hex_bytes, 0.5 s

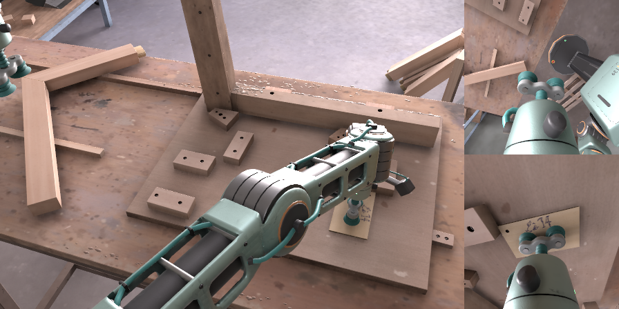R 207 777 618, 0 100 -1, -33 -1 -95, 0. L -348 384 571, 6 100 -3, -14 -2 -99, 40. Camera 781, -4 70 72, 100 6 0

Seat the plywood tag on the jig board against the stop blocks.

7E68086F0800800800FFF7FF800800800800800000
